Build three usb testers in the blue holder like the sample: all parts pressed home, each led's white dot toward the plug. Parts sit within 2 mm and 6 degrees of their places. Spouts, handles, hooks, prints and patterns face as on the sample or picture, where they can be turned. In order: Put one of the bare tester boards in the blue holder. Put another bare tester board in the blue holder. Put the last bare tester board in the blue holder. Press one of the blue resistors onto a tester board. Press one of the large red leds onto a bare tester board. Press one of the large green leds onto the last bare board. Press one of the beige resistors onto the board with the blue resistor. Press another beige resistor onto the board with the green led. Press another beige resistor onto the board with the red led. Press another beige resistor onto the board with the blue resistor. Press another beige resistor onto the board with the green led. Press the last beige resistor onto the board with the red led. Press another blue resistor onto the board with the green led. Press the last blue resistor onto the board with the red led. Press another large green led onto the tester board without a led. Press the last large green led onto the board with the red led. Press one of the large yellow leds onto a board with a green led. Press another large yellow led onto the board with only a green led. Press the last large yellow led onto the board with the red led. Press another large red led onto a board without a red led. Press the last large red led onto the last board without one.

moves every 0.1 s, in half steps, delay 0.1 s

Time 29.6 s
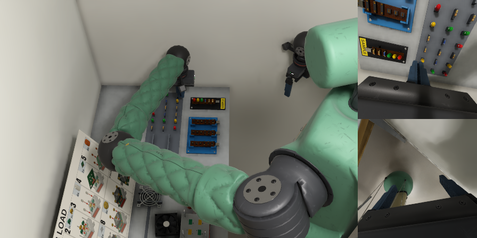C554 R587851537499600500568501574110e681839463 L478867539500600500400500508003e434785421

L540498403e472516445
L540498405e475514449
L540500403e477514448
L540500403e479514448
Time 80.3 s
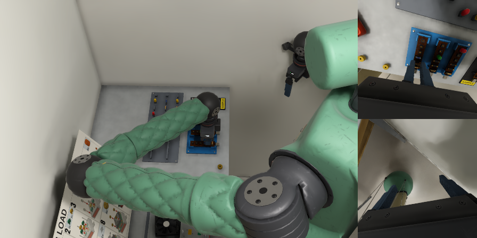C554 R587851537499600500568501574110e681839463 L501871491500600500508500600015e419779403

L499506496
L500506498
L500506498
hold
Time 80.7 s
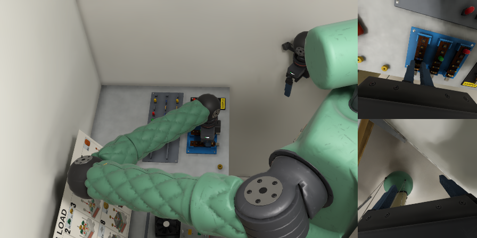C554 R587851537499600500568501574110e681839463 L501874491500600500508500600015e419780403

hold
L500512498
L500522498
L500522498
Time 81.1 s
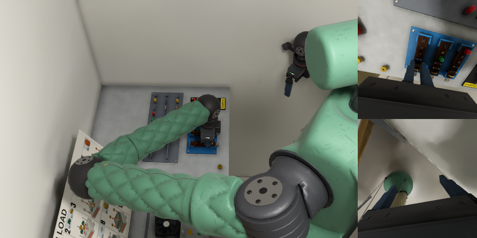C554 R587851537499600500568501574110e680839463 L502874491500600500508500600015e420780403

hold
L499510496
L499502496
L499500496
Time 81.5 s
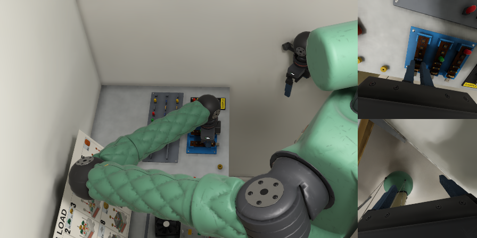C554 R587852537499600500568501574110e680839464 L502874491500600500508500600015e420781403

hold
hold
hold
L501498496500500500510
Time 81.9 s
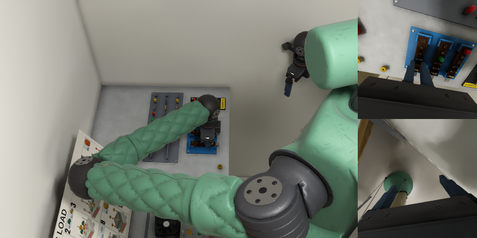C554 R587851537499600500568501574110e680839463 L501874491500600500508500600015e420781403

L501498498500500500509
L500498498
hold
hold
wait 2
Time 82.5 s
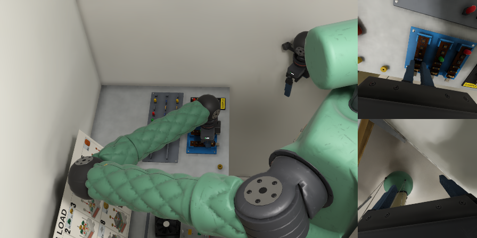C554 R587851537499600500568501574110e680839463 L501874491500600500508500600024e420781403

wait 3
L501496498
L501488498
L500478498
L493474506
